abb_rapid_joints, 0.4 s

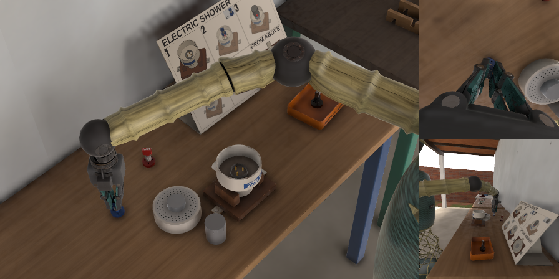R joints 101 -14 72 58 -70 -79 -66, 770 366 67, 1 0 -100, -72 -69 -1, 11. Torso joints 545. Camera -161 826 1388, 51 -43 -75, -69 -72 -5
MoveAbsJ [101.2,-14.2,72.1,57.6,-69.9,-78.7,-65.5], vmax, fine, tool0;
g_MoveTo 11.3;
Set_torso [544.6];

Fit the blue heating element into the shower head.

MoveAbsJ [108.2,-5.1,73.1,75.8,-76.5,-66.5,-49.3], vmax, fine, tool0;
g_MoveTo 0.3;
